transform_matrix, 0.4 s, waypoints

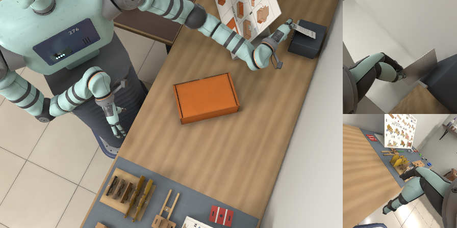R 302 15 124, 12 21 -97, 87 -49 0, 81, tips 13 -11 103, 18 87 105, 3 90 105. L 303 766 126, -27 80 -53, 17 -50 -85, 0, tips 12 -37 104, 17 -46 105, 3 -46 105. Base. Camera 759 75 1212, -34 9 -94, 50 86 -9
right matrix: 0.475 0.872 0.118 0.302 0.845 -0.490 0.213 0.015 0.244 -0.001 -0.970 0.124; gripper: 0.081; thumb: 0.013 -0.011 0.103; index: 0.018 0.087 0.105; middle: 0.003 0.090 0.105
left matrix: 0.949 0.168 -0.267 0.303 0.315 -0.505 0.804 0.766 0.001 -0.847 -0.532 0.126; gripper: 0.000; thumb: 0.012 -0.037 0.104; index: 0.017 -0.046 0.105; middle: 0.003 -0.046 0.105
base: 0.000 0.000 0.000

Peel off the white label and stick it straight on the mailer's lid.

right matrix: 0.475 0.872 0.118 0.303 0.845 -0.490 0.213 0.015 0.244 -0.002 -0.970 0.124; thumb: 0.013 -0.012 0.103; index: 0.018 0.090 0.104; middle: 0.004 0.090 0.105
left matrix: 0.950 0.168 -0.264 0.304 0.313 -0.506 0.804 0.762 0.001 -0.846 -0.533 0.138; thumb: 0.014 -0.050 0.099; index: 0.016 -0.036 0.102; middle: 0.003 -0.042 0.103
